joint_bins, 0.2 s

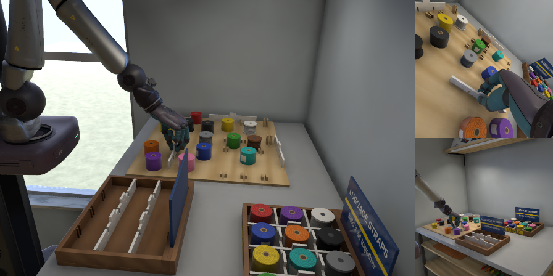R joints -11 14 -12 126 -1 3 7, 487 6 37, 0 0 -100, 100 -9 0, 2, tips 15 38 124, 23 55 126, 7 55 125, -10 40 62, -21 40 56. Torso joints 598. Base. Camera 576 -857 455, 1 91 -41, 100 0 2

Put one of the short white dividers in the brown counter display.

127 126 127 127 128 131 128 0 128 128 128 128 128 128 128 128 128 128 128 128 128 128 128 128 128 128 128
